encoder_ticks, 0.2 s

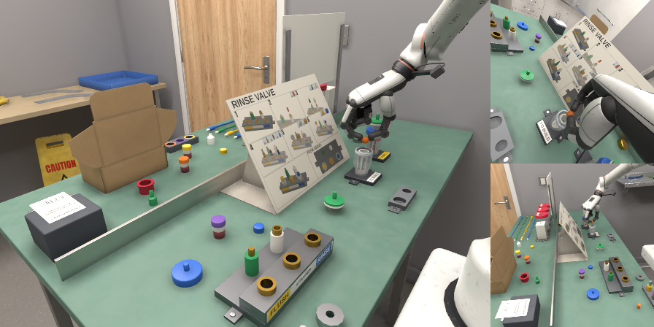R joints 61 28 93 17 81 -135, 443 -410 115, 0 0 -100, 84 54 0, 4, tips 24 48 155, 26 82 157, 9 64 88, -15 61 79, -31 59 72. Torso joints 515. Base. Camera 129 447 452, 60 -68 -42, -76 -65 -3
2738,2364,3101,2247,2965,517,4,24,48,155,26,82,157,9,64,88,-15,61,79,-31,59,72,515,0,0,2048

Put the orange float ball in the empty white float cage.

2739,2373,3106,2255,2953,511,0,25,53,152,27,77,154,9,64,88,-14,62,79,-30,59,73,515,0,0,2048
